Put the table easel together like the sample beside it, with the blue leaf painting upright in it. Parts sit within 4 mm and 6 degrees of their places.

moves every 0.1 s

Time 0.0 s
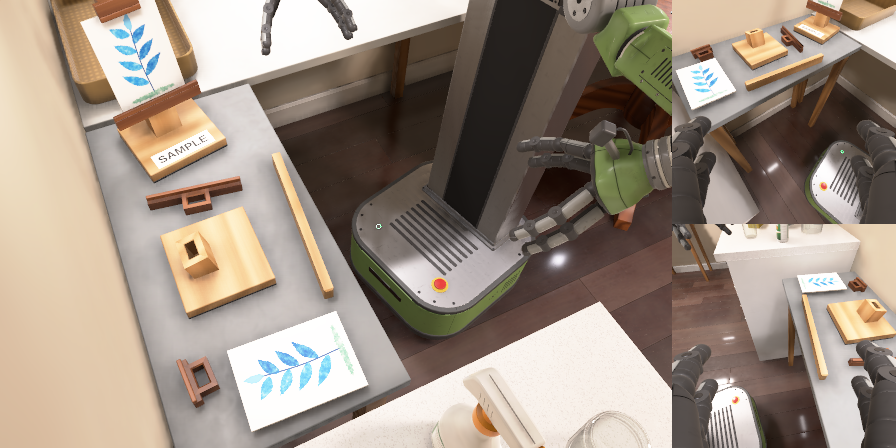C555 R490649454524556421404500471126t518426647i518574647m482574647r482426647e547637511 L567649370426564520523496597126t518574647i518426647m482426647r482574647e598614432

hold
R496500500 L501502496
R490500500 L503505490
R483502496502499501500 L499509484499502500500
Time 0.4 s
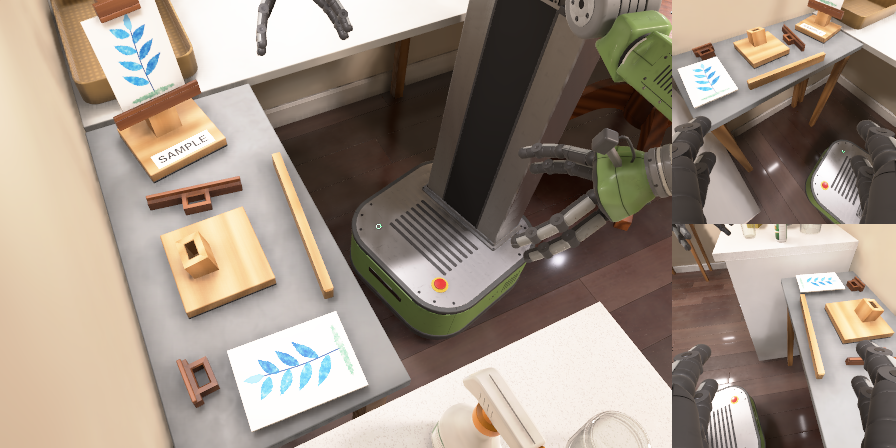C555 R487649454524557421404500471126t518426647i518574647m482574647r482426647e545637511 L568651367426564520523496597126t518574647i518426647m482426647r482574647e598615430

R478504490505498502500 L493512481497505501500
R487509483510496503500 L480511488495510503500
R504515477516495506500 L466508501493515504500
R521519476519494508500 L456506512491519504500
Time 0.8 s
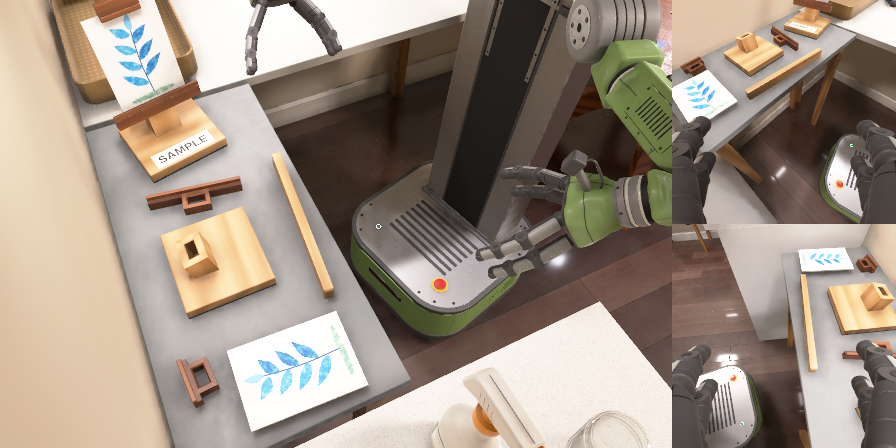C555 R483654447526569432406501465126t518426647i518574647m482574647r482426647e536638511 L559655363427563527537503593126t518574647i518426647m482426647r482574647e599620423

R532519478519493508500 L454504519489521505500
R537519481517493508500 L454502522488522505500
R537520484514492508500 L453502523488523505500
R535520486511491507500 L452502524488523505500
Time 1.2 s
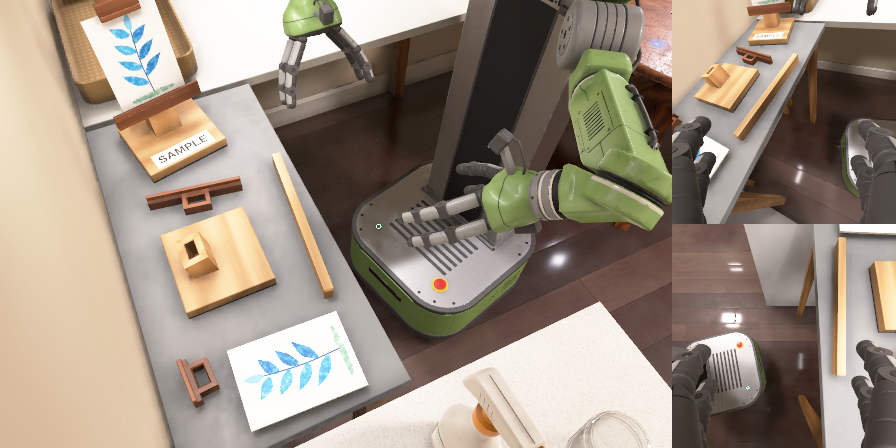C555 R500664438522588457411499454126t518426647i518574647m482574647r482426647e538639513 L537657373436564541567522570126t518574647i518426647m482426647r482574647e595625422

R534519487509491505500 L451502525488524505500
R527515491507493504500e498505501 L451501526487524505500e492503495
R518510495505495503500 L451501527487524506500
R510505498502497501500 L452500527487525506500
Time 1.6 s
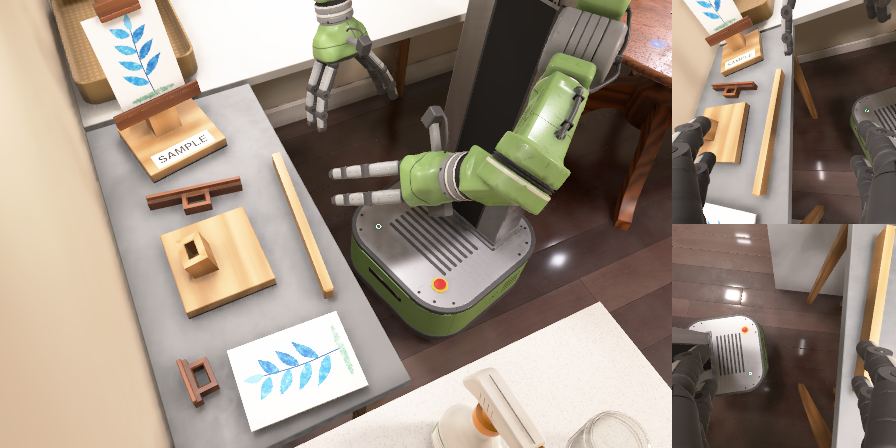C555 R510670435520593468416499445126t518426647i518574647m482574647r482426647e537641514 L516658384447569550585538537126t518574647i518426647m482426647r482574647e589627419

R505501500 L452500528486524506500
R502500501 L453500529485523506500
L454500529485523506500
L454499530485524506500
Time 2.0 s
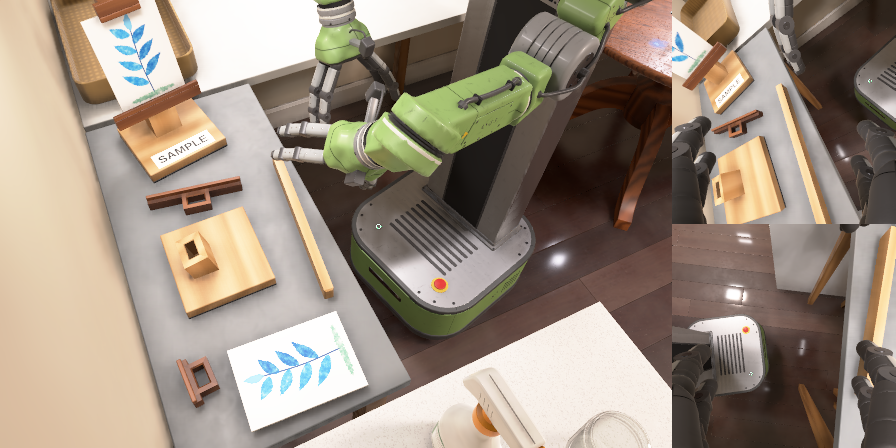C555 R510670435520593468416499445126t518426647i518574647m482574647r482426647e537641514 L496659396460576551587548496126t518574647i518426647m482426647r482574647e578627415

L454499530485523506500
L455498530485523506500
L455498531485523506500
L456498531485522506500
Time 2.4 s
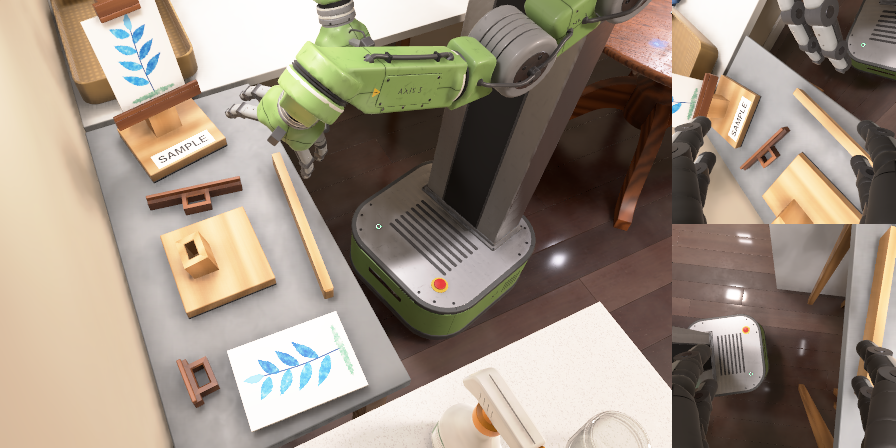C555 R510670435520592468416499445126t518426647i518574647m482574647r482426647e537641514 L476659408471584546575550456126t518574647i518426647m482426647r482574647e563624414

L457497531485522506500
L459497531485521505500
L462497530485520505500
L470497525487517505500
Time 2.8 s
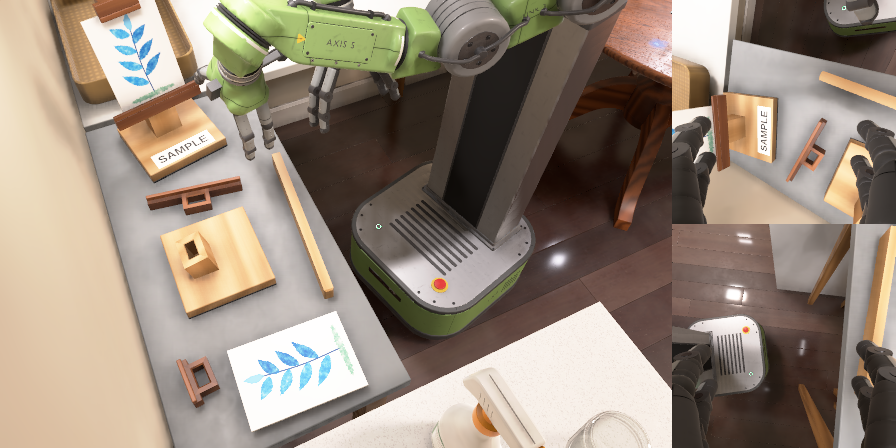C555 R510670435521592468416499445126t518426647i518574647m482574647r482426647e538641514 L459658421478591535553541426126t518574647i518426647m482426647r482574647e547619418

L479496517491512504500
L490497509495506502500
L498499503
hold
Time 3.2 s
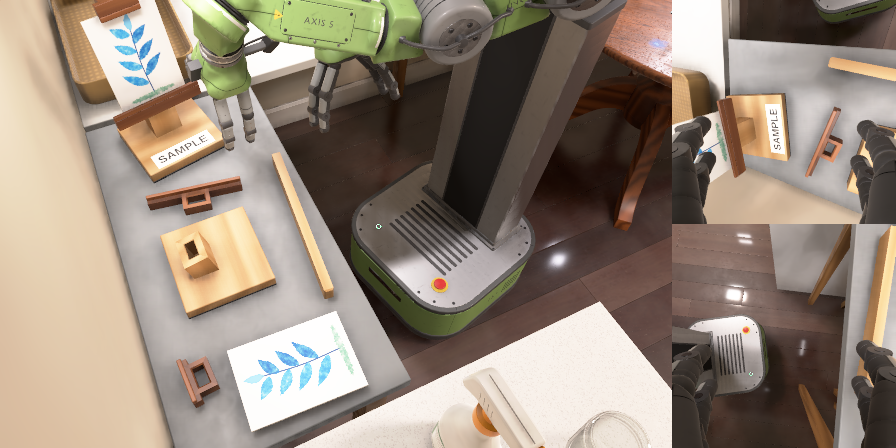C555 R510670435521592468416500445126t518426647i518574647m482574647r482426647e538641514 L454658424479593531546537420126t518574647i518426647m482426647r482574647e541616421

hold
hold
L501499500
hold
L502498500
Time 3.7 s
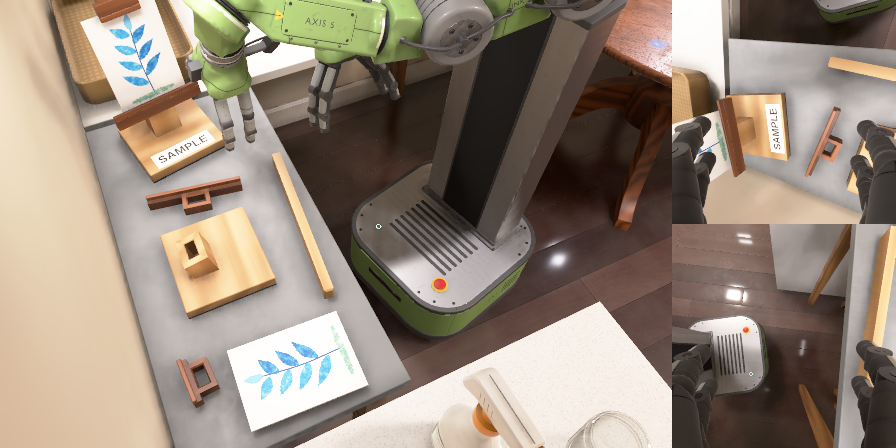C555 R510670435521592468416500445126t518426647i518574647m482574647r482426647e538641514 L454658424479593531546538420126t518574647i518426647m482426647r482574647e541616421

hold
hold
hold
B502503498
B508509493
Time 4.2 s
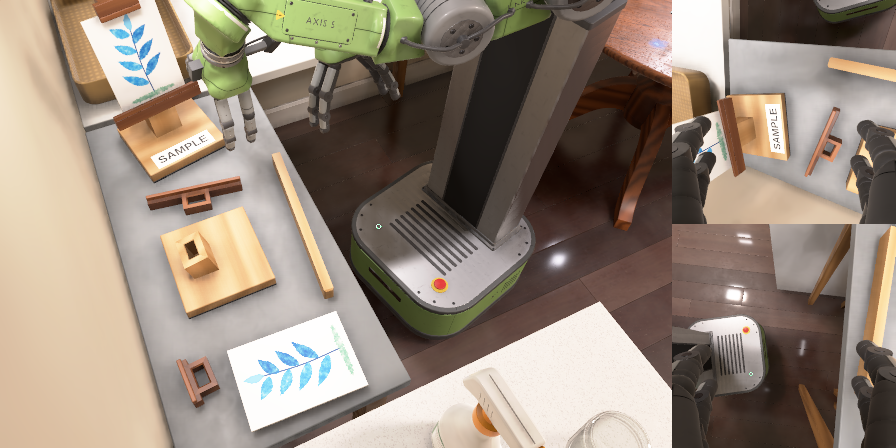C555 R510670435521592468416500445126t518426647i518574647m482574647r482426647e538641514 L455658424479593531546538420126t518574647i518426647m482426647r482574647e541616421

B517519487
B526528481
B533536475
B538541471
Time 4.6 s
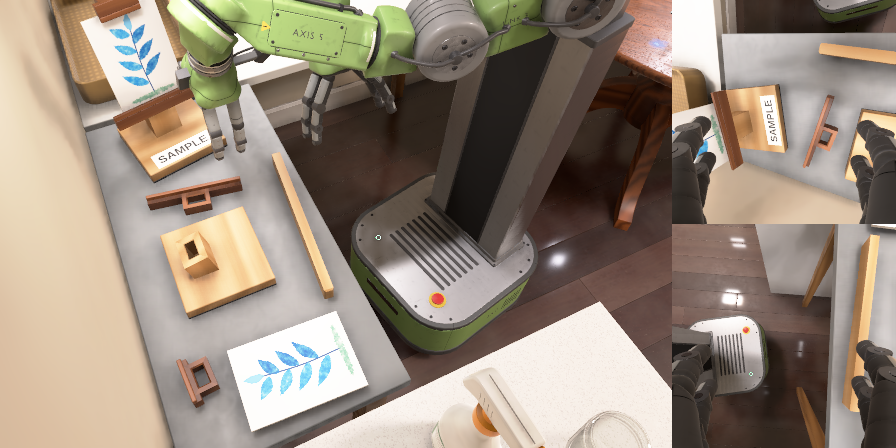C555 R508670427519592466414499449126t518426647i518574647m482574647r482426647e538641501 L452657419480593532543537418126t518574647i518426647m482426647r482574647e537616408

B542545468
B544546467
B544546466
B542544468
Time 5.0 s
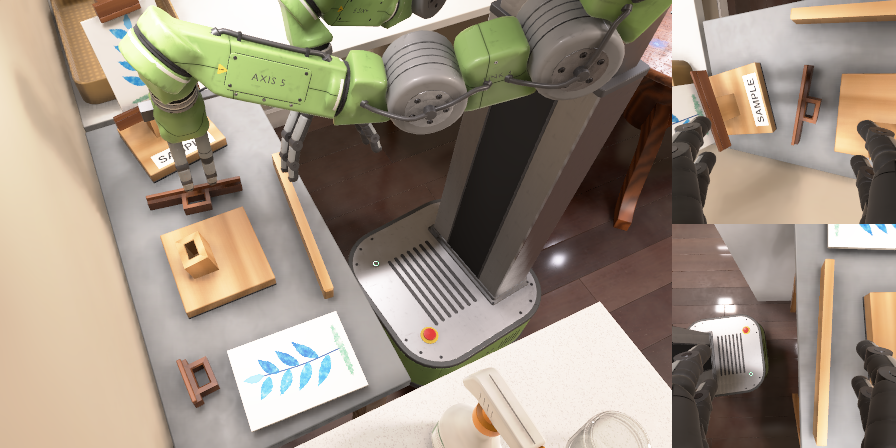C555 R499671404515592465409500458126t518426647i518574647m482574647r482426647e538641479 L442658402484593534534538414126t518574647i518426647m482426647r482574647e528616386

B539542470
R502499501 B533536474
B526529479
B519521485
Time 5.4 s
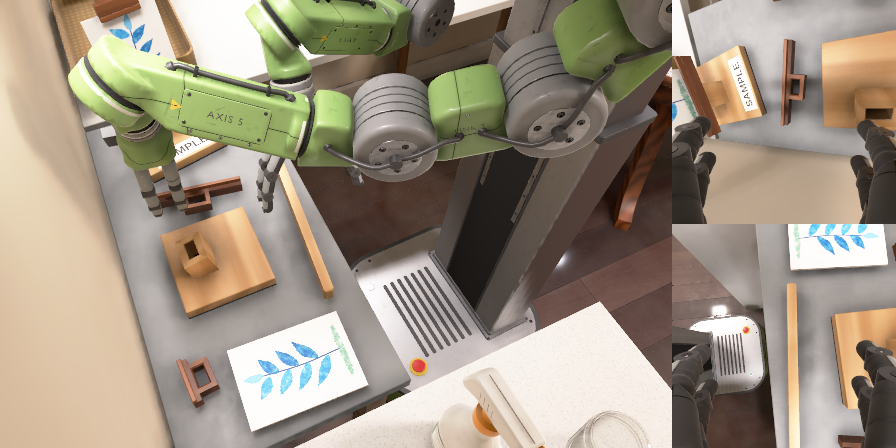C555 R492671390513593464406500465126t518426647i518574647m482574647r482426647e536641461 L435658392487592536527538412126t518574647i518426647m482426647r482574647e519616369

B511512492
hold
hold
hold
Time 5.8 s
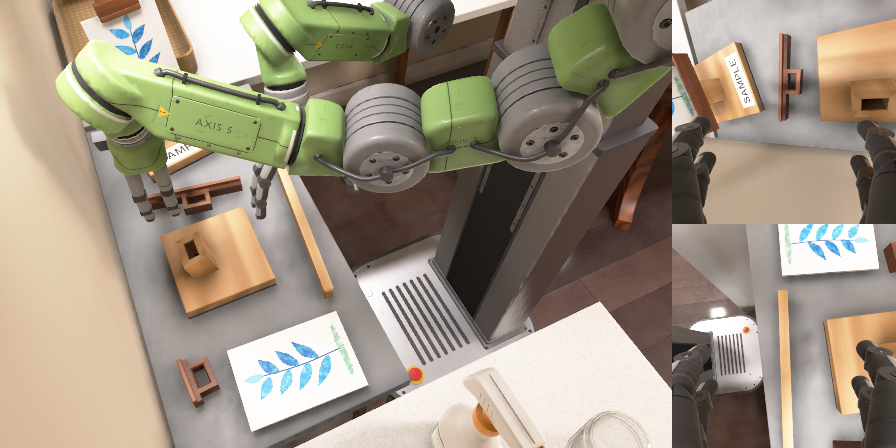C555 R490670387512592464406500467126t518426647i518574647m482574647r482426647e536641458 L433658390487593536525538411126t518574647i518426647m482426647r482574647e517616366

hold
hold
hold
hold
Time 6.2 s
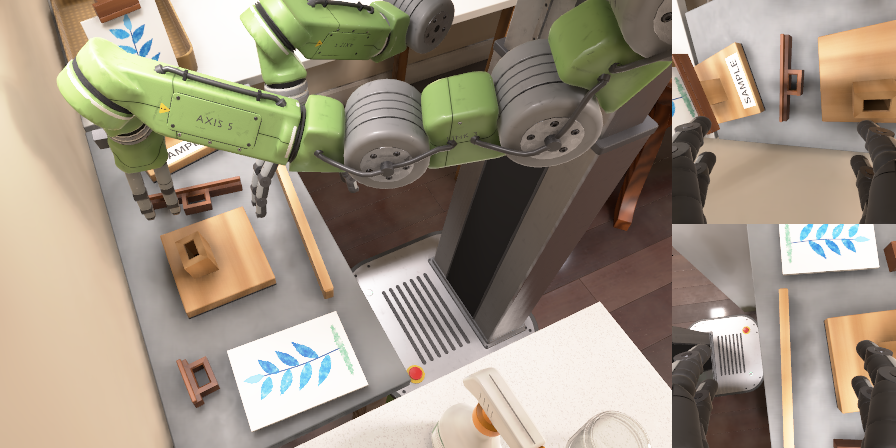C555 R490670387512592464406500467126t518426647i518574647m482574647r482426647e536641457 L433658390487593536525538411126t518574647i518426647m482426647r482574647e517616366

hold
hold
R504502502t500502500i500498500m500498500r500502500 L500503504t500498500i500502500m500502500r500498500
R506507502t500508500i500492500m500492500r500508500 L497509507t500492500i500508500m500508500r500492500
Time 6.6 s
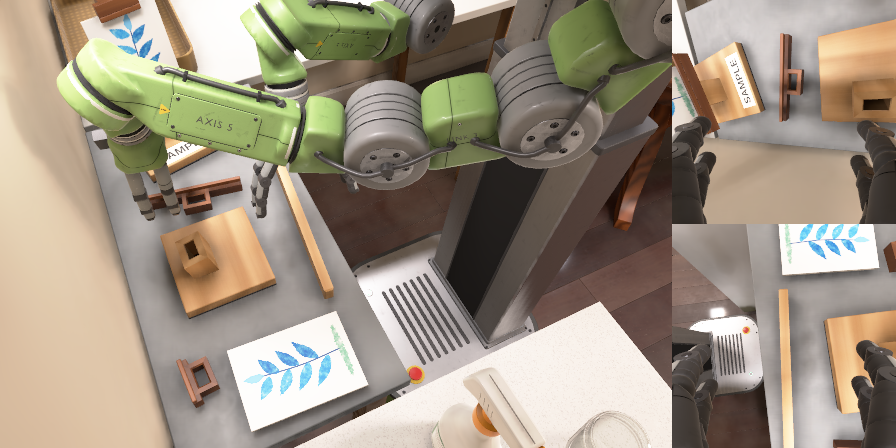C555 R490671387512592464406499467126t518427647i518573647m482573647r482427647e536641458 L433658391487593535525538411126t518574647i518426647m482426647r482574647e517616366

R510514503t500512500i500488500m500488500r500512500 L493518512500500499500t500488500i500512500m500512500r500488500
R514519504t500511500i500489500m500489500r500511500 L490525517500501498500t500489500i500511500m500511500r500489500
R516521505t500508500i500489500m500489500r500511500 L489530521t500492500i500511500m500511500r500489500
R516520506t500506500i500489500m500489500r500511500 L489533524t500494500i500511500m500511500r500489500
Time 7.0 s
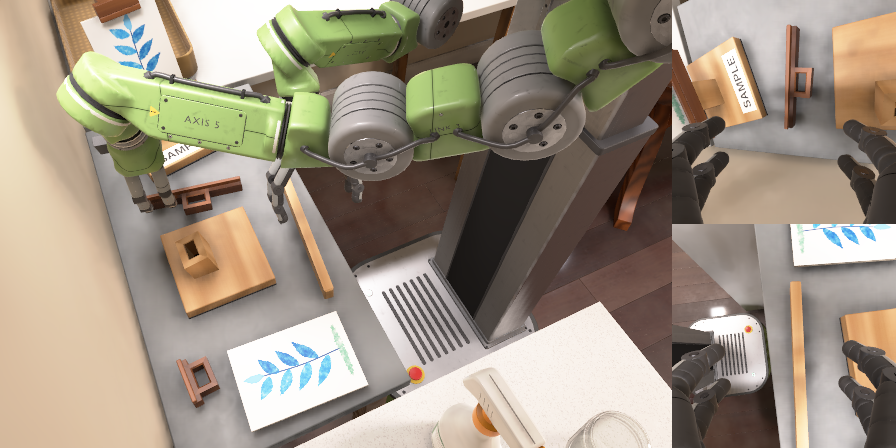C555 R495678389512592464406500467104t518440647i518560647m482560647r482440647e541642463 L429668397490593536525537411104t518560647i518440647m482440647r482560647e512615369

R513515505t500505500i500489500m500489500r500511500 L491533523500499502500t500495500i500511500m500511500r500489500
R509509503t500505500i500489500m500489500r500511500 L493529521t500495500i500511500m500511500r500489500
R505504500t500507500i500489500m500489500r500511500 L496522515500500502500t500493500i500511500m500511500r500489500
Rt500508500i500489500m500489500r500511500 L498513509500500502500t500492500i500511500m500511500r500489500
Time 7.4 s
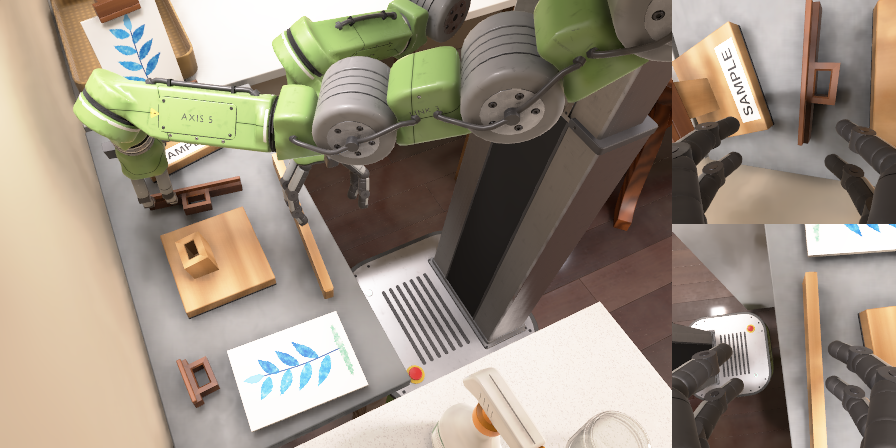C555 R499683390512592464406499467083t518447647i518546647m482546647r482454647e544642466 L425681406489593536525537411084t518553647i518453647m482453647r482547647e508614374

Rt500509500i500489500m500489500r500511500 L500506504500499502500t500491500i500512500m500512500r500488500
Rt500509500i500488500m500488500r500512500 Lt500491500i500512500m500512500r500488500
Rt500509500i500488500m500488500r500512500 Lt500491500i500512500m500512500r500488500
Rt500508500i500488500m500488500r500512500 Lt500492500i500512500m500512500r500488500
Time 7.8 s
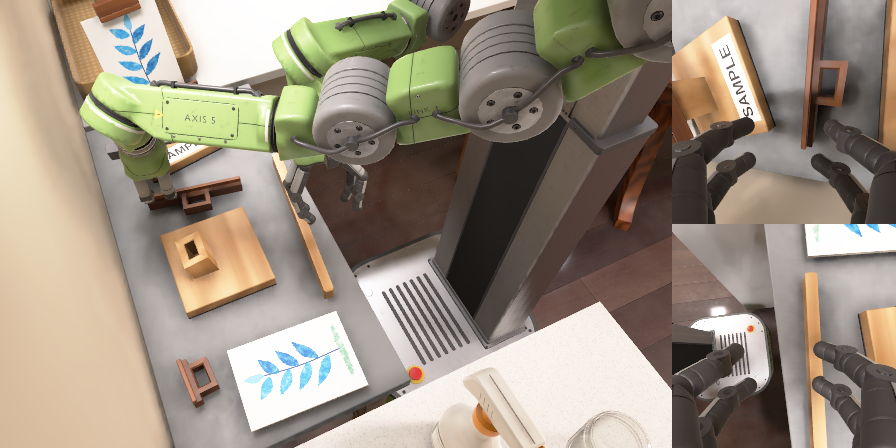C555 R499683390512592464406500467059t518458647i518533647m482533647r482467647e544642466 L425683407487593535525538411059t518542647i518467647m482467647r482533647e509615374

Rt500511500i500494500m500494500r500506500 Lt500489500i500506500m500506500r500494500
Rt500512499i500494499m500494499r500506499 Lt500488500i500506500m500506500r500494500
Rt500513500 Lt500488500i500504500m500504500r500496500
Rt500504499i500491498m500491498r500509498 Lt500496499i500509498m500509498r500491498
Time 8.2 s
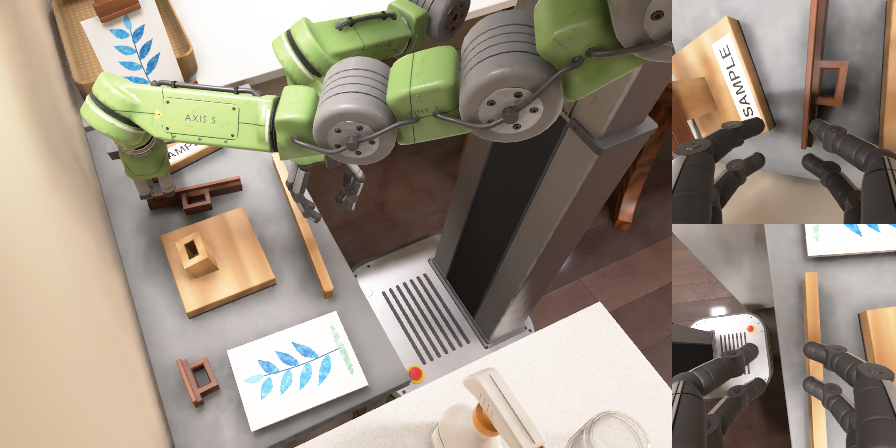C555 R499683390512592464406500467037t518472647i518525646m482525646r482475646e544642466 L425683407487593535525538411037t518528647i518475647m482475647r482525647e509615374

Rt500514495i500474491m500474491r500526491 Lt500485495i500525491m500525491r500475491
Rt500503500i500500501m500500501r500500501 L501500499t500497499i500503499m500503499r500497499
Rt500511498i500490497m500490497r500510497 L501503498t500488497i500511496m500511496r500489496
Rt500496502i500513504m500513504r500487504 L501507497t500504502i500487504m500487504r500513504
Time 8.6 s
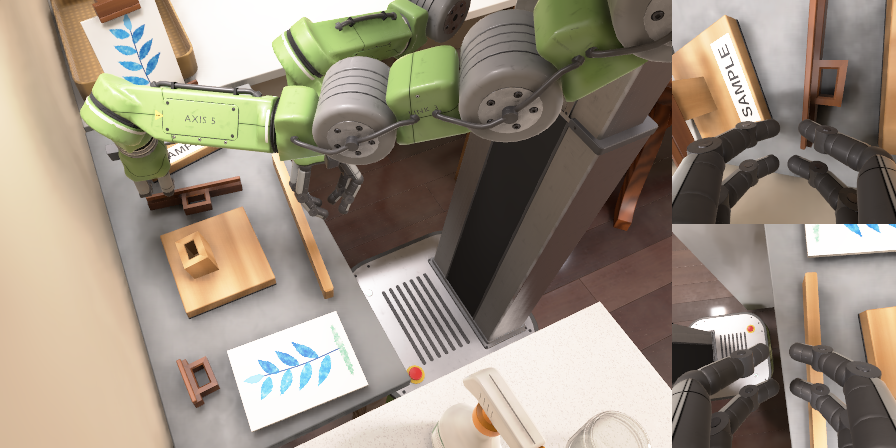C555 R499683390512592464406500467018t518480645i518514644m482514644r482486645e544642466 L425683407487593535525538411016t518520645i518488643m482488643r482512643e509615374

Rt500497501 L501514496
L501519494
Rt500498501 L501519495t500502501
L501517497
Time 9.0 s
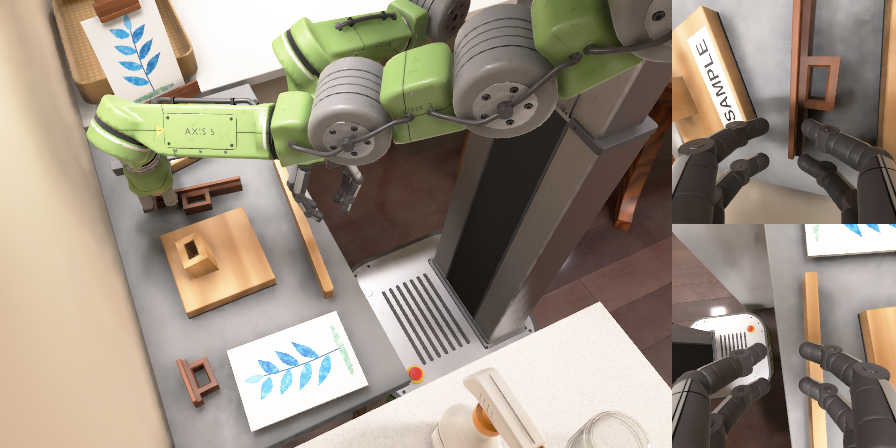C555 R499683390512592464406500467028t518478646i518522646m482522646r482478646e544642466 L425691405487593536525538411029t518523646i518478646m482478646r482522646e507614373

L502514498
L502511499
L501507499
L501505499
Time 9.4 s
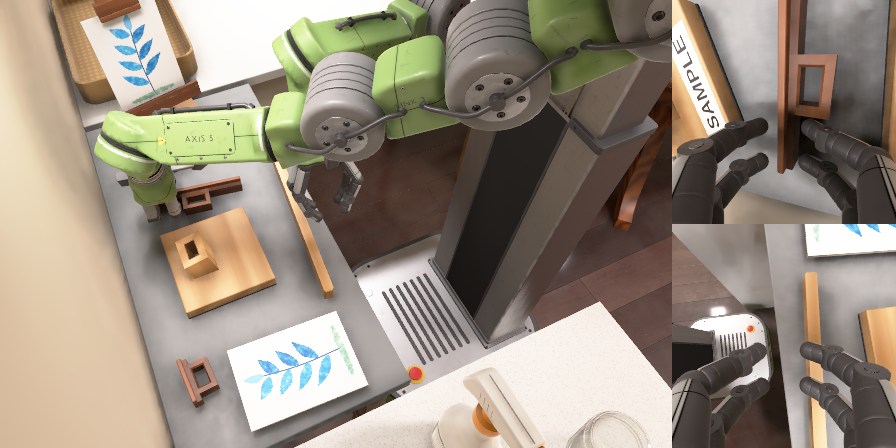C555 R499683390512592464406500467029t518477647i518522646m482522646r482478646e544642466 L425696405487593536525538411029t518523646i518478646m482478646r482522646e505612374

hold
hold
L502499500
hold
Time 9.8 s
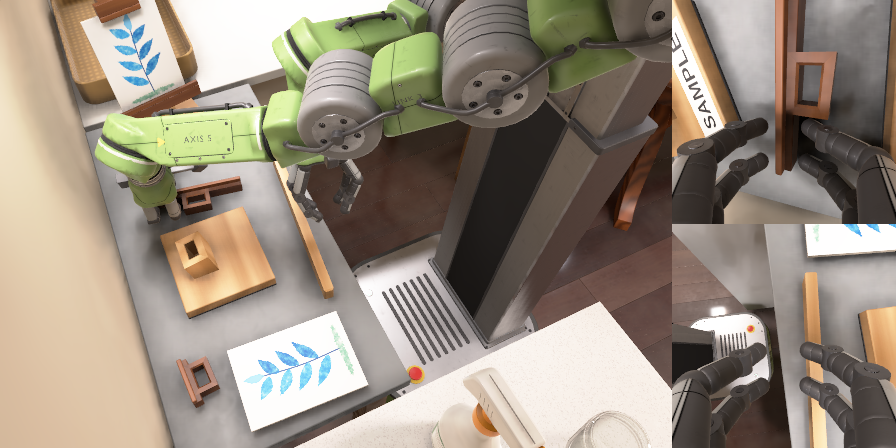C555 R499683390512592464406500467029t518477647i518522646m482522646r482478646e544642466 L424697405487593535525538411029t518523646i518478646m482478646r482522646e505612374

Lt500498500i500502500m500502500r500498500
Lt500495500i500504500m500504500r500496500
L501498499
Lt500495500i500504500m500504500r500496500
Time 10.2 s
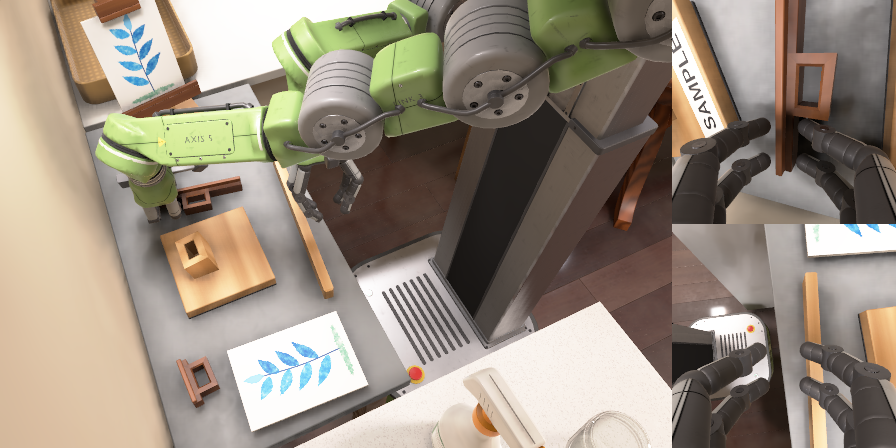C555 R499683390512592464406500467029t518477647i518522646m482522646r482478646e544642466 L425697405487593535525538411024t518520646i518480646m482480646r482520646e505612374

Lt500495500i500504500m500504500r500496500
L502498500t500495500i500504500m500504500r500496500
Lt500495500i500504500m500504500r500496500
Lt500499500i500504500m500504500r500496500
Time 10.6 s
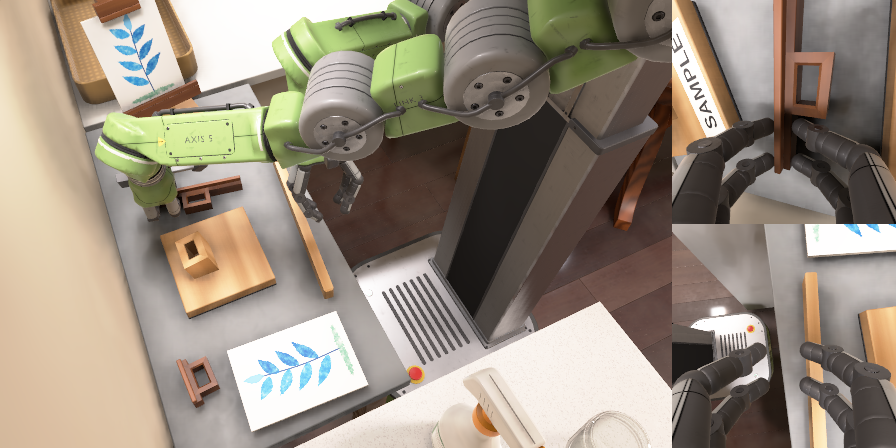C555 R499683390512592464406500467029t518477647i518522646m482522646r482478646e544642466 L425697405487593535525538411014t518514647i518484646m482484646r482515646e505612374

Lt500501500i500499500m500501500r500496500
Lt500493497i500508497m500508497r500492497
L501496500t500479490i500527486m500527486r500474486
L501488500t500468481i500542472m500542472r500460472
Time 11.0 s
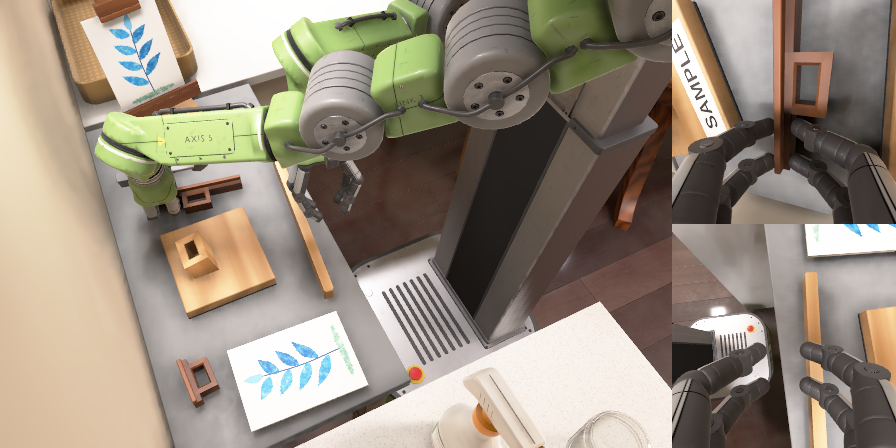C555 R499683390512592464406500467029t518477647i518522646m482522646r482478646e544642466 L424696405487593535525538411009t518512646i518486646m482487646r482512646e505612374

L502479501500501500500t500466478i500545467m500545467r500456466
L502473501498506499500i500542470m500541470
L502471501497511499500i500541471m500540471
L503475498495517498500m500540472
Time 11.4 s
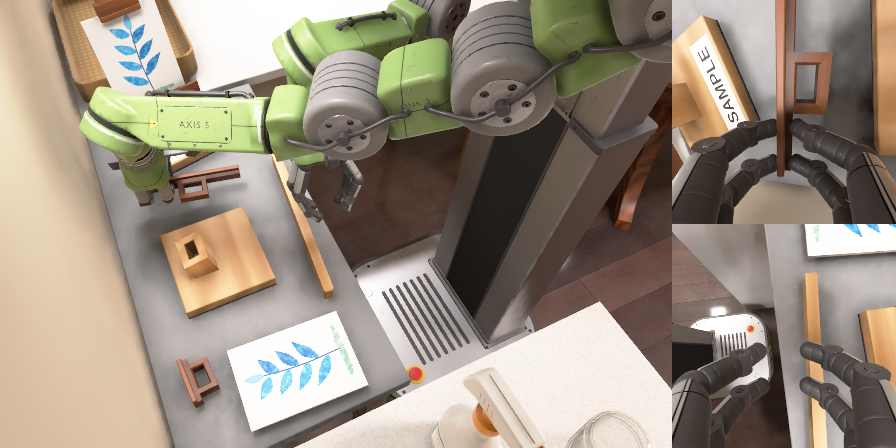C555 R499683390512592464406500467029t518477647i518522646m482522646r482478646e544642466 L425686405490594534518535408006t518512646i518489644m482490644r482512645e506612374

L507481494493523497500
L508482492492527498500
L510483491493528498500
L511483490494529498500
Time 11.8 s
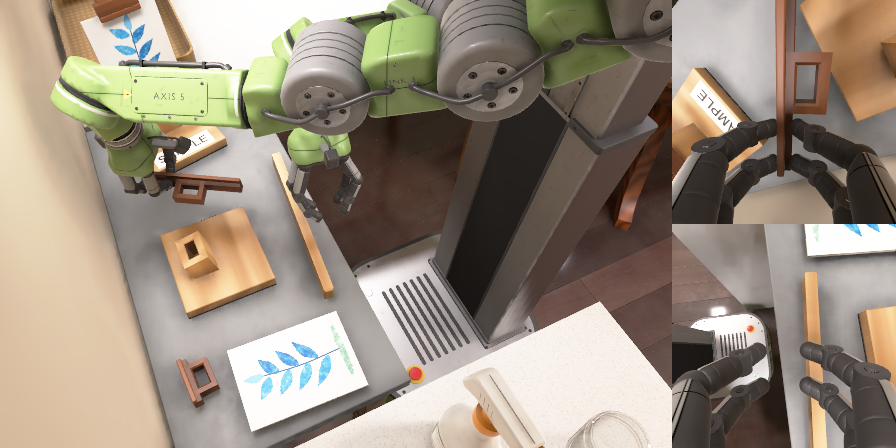C555 R499683390512592464406500467029t518477647i518522646m482522646r482478646e544642466 L428679402504597525483525405006t518512646i518489644m482490644r482512645e500602376

L512484489495529499500i500540472m500539473r500456467
L513486487497528500500
L514490485498528500500
L513493482499528500500
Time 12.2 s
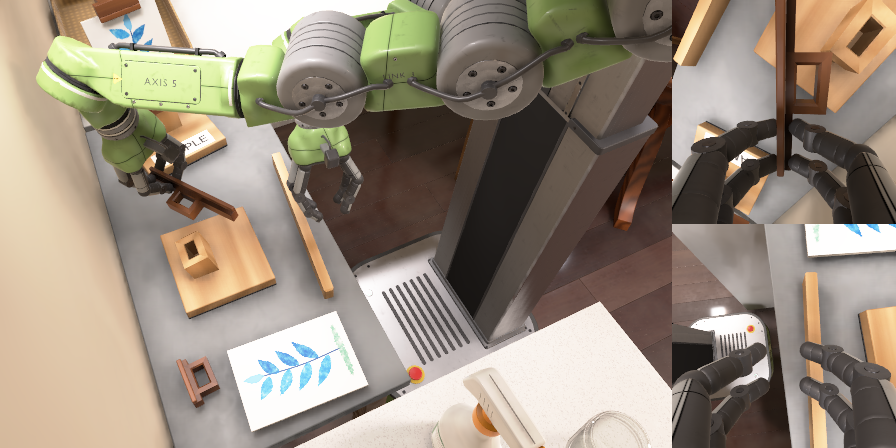C555 R499683390512592464406500467029t518477647i518522646m482522646r482478646e544642466 L432674397513598516445520419006t518512646i518489644m482490644r482512645e500601376

L514495480500527500500
L515497478502526501500e510516491
L515498479503525501500e512518490
L513500483502520501500
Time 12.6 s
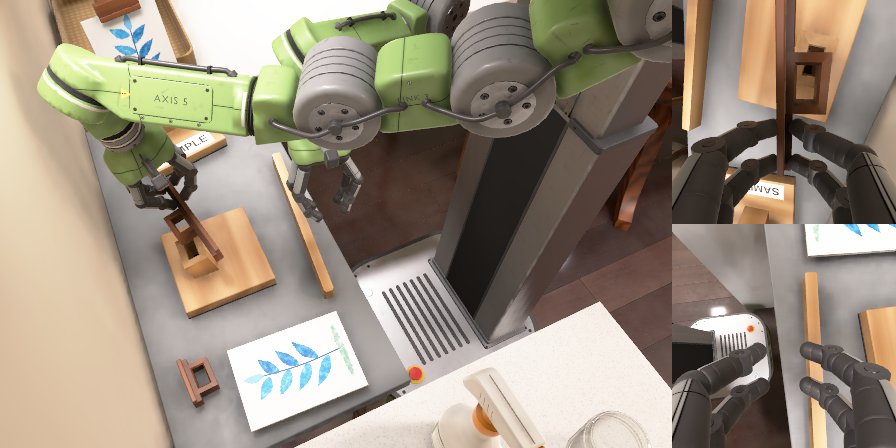C555 R499683390512592464406500467029t518477647i518522646m482522646r482478646e544642466 L438672388517598512418521447006t518512646i518489644m482490644r482512645e504608372

L510503488502514501500
L507505493501508501500
L504506498
Lt500467477i500540473m500539474
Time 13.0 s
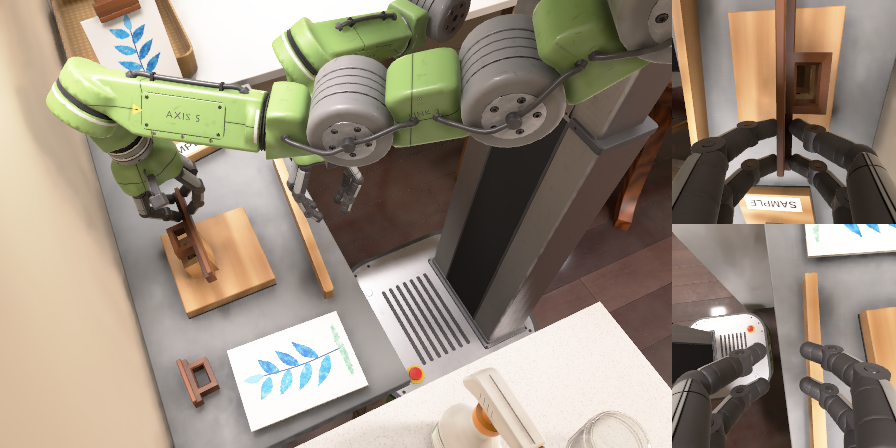C555 R499683390512592464406500467029t518477647i518522646m482522646r482478646e544642466 L441674384517598511411520459006t518512646i518489644m482490644r482512645e507611371

hold
L502499500
Lt500466477i500540472m500539473r500456465
L502500499500500499500
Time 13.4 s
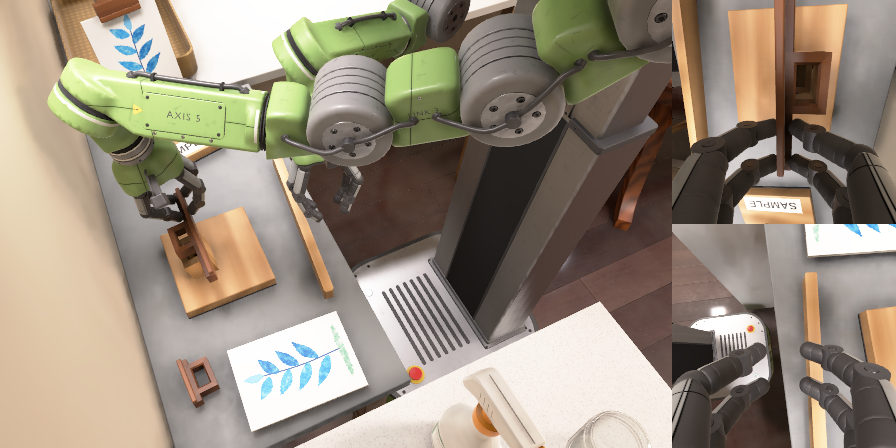C555 R499683390512592464406500467029t518477647i518522646m482522646r482478646e544642466 L441675385517598511411521459006t519511646i518489644m482490644r482512645e507611371

L502501499501500498500
L501503499501500498500
L501506499502501497500
L502508499502501496500
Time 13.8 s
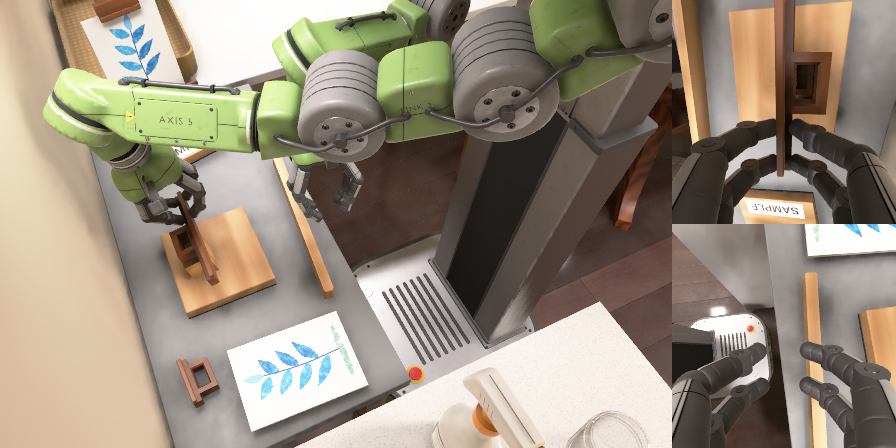C555 R499683390512592464406500467029t518477647i518522646m482522646r482478646e544642466 L441677384521597513412525460006t519511646i518489644m482489644r482512645e505609370

L502506499
L502504499
L503503500500500500500
hold
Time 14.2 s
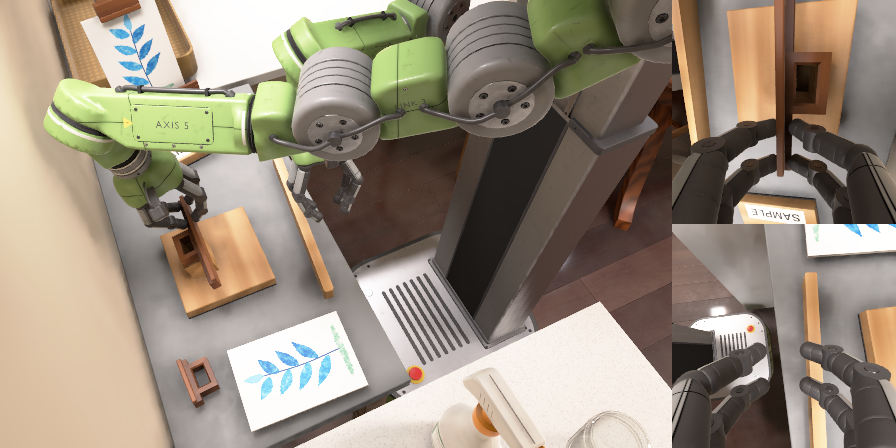C555 R499683390512592464406500467029t518477647i518522646m482522646r482478646e544642466 L442679384524596514412527461006t519511646i518489644m482489644r482512645e503608370

hold
hold
Lt500481490i500523489m500522489r500474486
R501500500500499500500 Lt500499500i500501500m500501500r500499500
R500500499 L501498499t500501500i500499500m500499500r500501500
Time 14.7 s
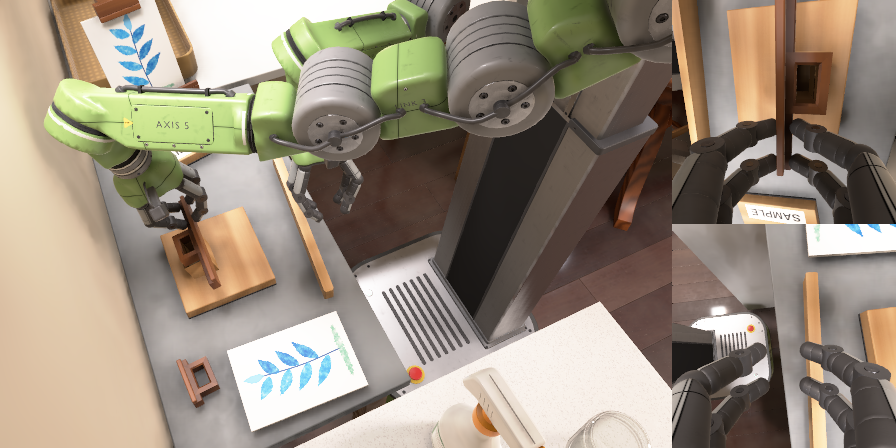C555 R499683390513592464406500466029t518477647i518522646m482522646r482478646e544642466 L441679384524596514412527461009t519513646i518488645m482488645r482514646e503608370

Lt500501500i500499500m500499500r500501500
R500499499501500500500 Lt500501499i500499499m500499499r500501499
Lt500502499i500498500m500498500r500501499
L501495500t500509500i500490501m500490501r500509500
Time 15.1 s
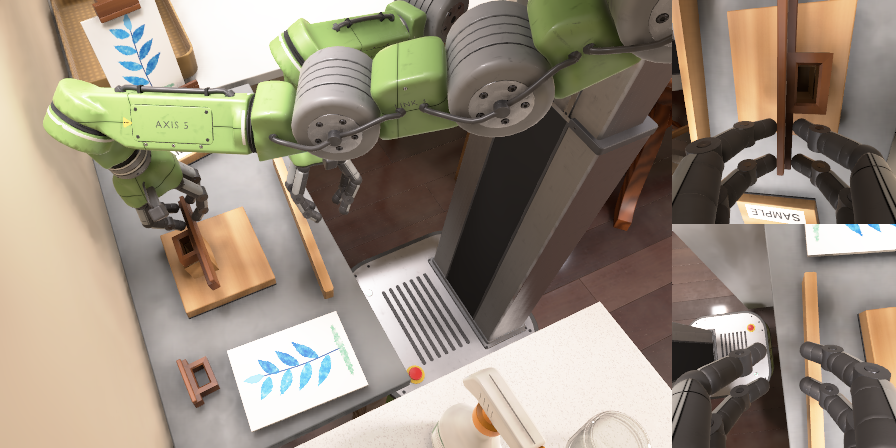C555 R498683390513593465406500466029t518477647i518522646m482522646r482478646e543642466 L441679384524596514412527461013t519515646i518486644m482486644r482515646e503608370

L500491499t500516501i500484502m500483502r500514501
L500485498499501499500t500518501i500480502m500480502r500519501
L502480497498502497500t500518500i500479501m500480501r500519500
L508479497494504492500t500518500i500480500m500480500r500520500
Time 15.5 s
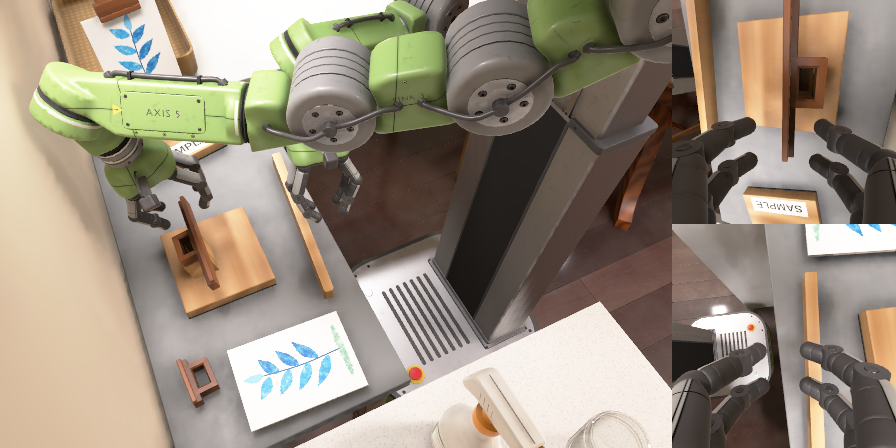C555 R498683390513593465406500466029t518477647i518522646m482522646r482478646e543642466 L441673383525596512412528462052t519534647i518467647m482467647r482533647e502605370

L518482495490507488500t500518500i500480500m500480500r500519500
L526483491489508486500t500518500i500481500m500480500r500519500
L532485484490506487500t500518500i500481500m500481500r500519500
Re499501499 L532488475496502493500t500515500i500481500m500481500r500519500e517503491
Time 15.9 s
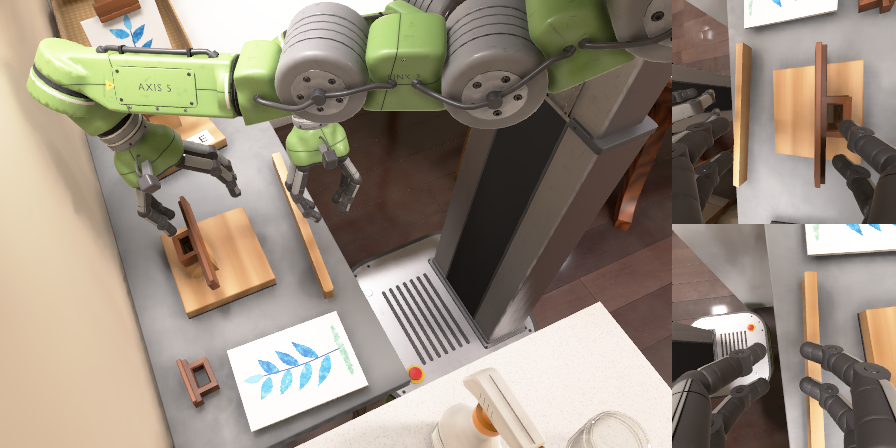C555 R498683390513593465406500466029t518477647i518522646m482522646r482478646e543642466 L450666379543590495415539465098t519557647i518443647m482443647r482556647e500597373

L530491466502498499500t500517500i500483500m500483500r500518500
L528492458507494505500t500513499i500489499m500489499
L526491455509492509500t500507499
L525490457509493510500
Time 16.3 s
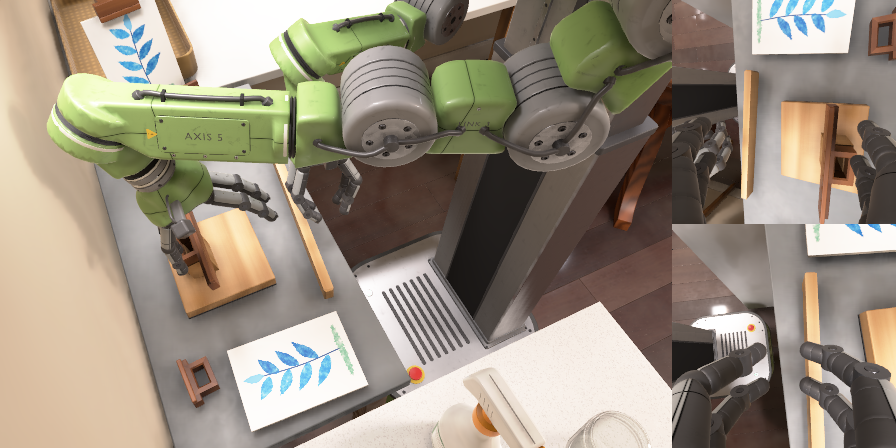C555 R498683390513593465406500466029t518477647i518522646m482522646r482478646e543643465 L461662363537593505415536462126t519574646i518426647m482426647r482574647e516602363

Re499501499 L524489462507495510500e540502479
Re499502499 L519491472505497508500e531497486
L513494482503499506500e520499492
L507497491
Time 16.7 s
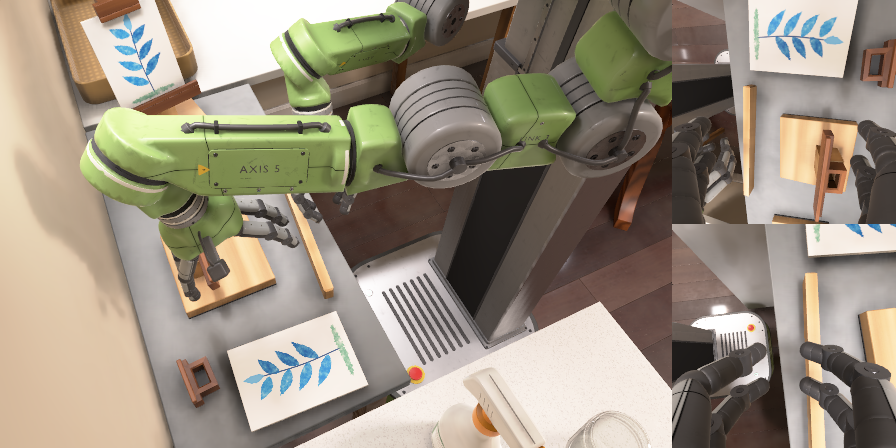C555 R498683390513593465406500466029t518477647i518522646m482522646r482478646e543643465 L469659351524596514412527461126t519574646i518426646m482426646r482574647e530603356

hold
hold
hold
R497503498
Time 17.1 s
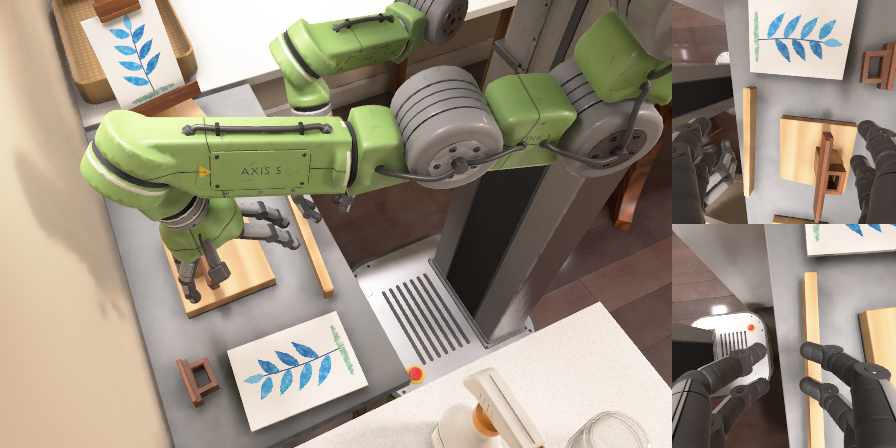C555 R498683390513593465406500466029t518477647i518522646m482522646r482478646e543643465 L469659350524596514412527461126t519574646i518426646m482426646r482574647e530603356

R493507495
R487512491
R483517488
R484518489
